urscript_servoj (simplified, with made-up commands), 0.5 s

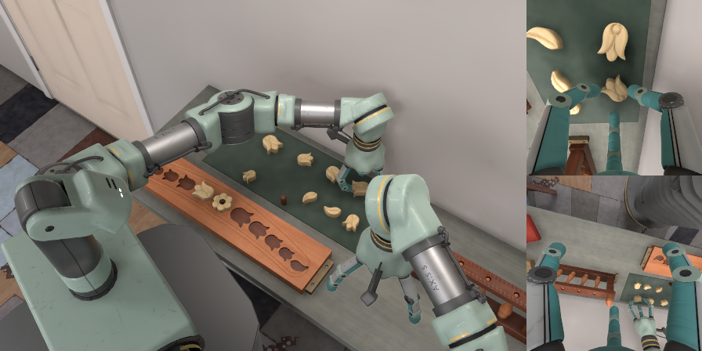R joints 98 42 -75 118 -124 132 120, 414 -184 251, 0 0 -100, 0 100 0, 142, tips 0 -82 147, 71 41 147, -71 41 147. L joints 77 10 -78 53 -141 110 51, 627 88 45, -1 0 -100, 71 70 -1, 46, tips 0 31 147, 27 -16 147, -27 -15 146. Torso joints 262. Base. Camera 67 -439 1134, 29 51 -81, 82 -57 -7
right: servoj([1.7061, 0.7303, -1.3113, 2.0596, -2.1601, 2.3082, 2.0993])
right: rq_move(0)
right: set_thumb([0.000, -0.082, 0.147])
right: set_index([0.071, 0.041, 0.147])
right: set_middle([-0.071, 0.041, 0.147])
left: servoj([1.3492, 0.1793, -1.3561, 0.9323, -2.4681, 1.9237, 0.8821])
left: rq_move(172)
left: set_thumb([0.000, 0.031, 0.147])
left: set_index([0.027, -0.016, 0.147])
left: set_middle([-0.027, -0.015, 0.146])
set_torso([0.262])
set_base([0.000, 0.000, 0.0000])

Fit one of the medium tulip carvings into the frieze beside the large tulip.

left: servoj([1.3412, 0.1702, -1.3530, 0.9160, -2.4783, 1.9117, 0.9111])
left: rq_move(173)
set_base([0.000, 0.000, -0.0005])
